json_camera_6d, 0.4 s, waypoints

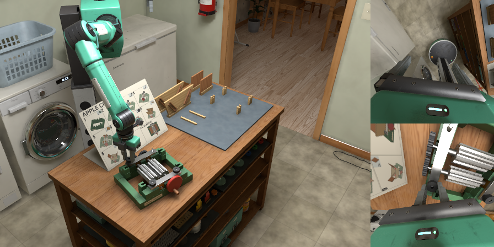R -248 153 1565, 1 81 58, 91 24 -35, 29. L -229 -748 2290, 0 82 58, 22 56 -80, 110. Base. Camera 1138, 0 -82 -58
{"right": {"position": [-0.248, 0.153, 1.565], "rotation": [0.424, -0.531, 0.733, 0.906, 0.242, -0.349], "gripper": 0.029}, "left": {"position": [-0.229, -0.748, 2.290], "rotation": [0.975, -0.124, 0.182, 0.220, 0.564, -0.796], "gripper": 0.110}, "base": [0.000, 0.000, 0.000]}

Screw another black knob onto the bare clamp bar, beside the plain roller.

{"right": {"position": [-0.248, 0.152, 1.565], "rotation": [0.986, -0.101, 0.136, 0.169, 0.580, -0.797], "gripper": 0.017}, "left": {"position": [-0.229, -0.748, 2.290], "rotation": [0.975, -0.128, 0.179, 0.221, 0.564, -0.796], "gripper": 0.110}, "base": [0.000, 0.000, 0.000]}
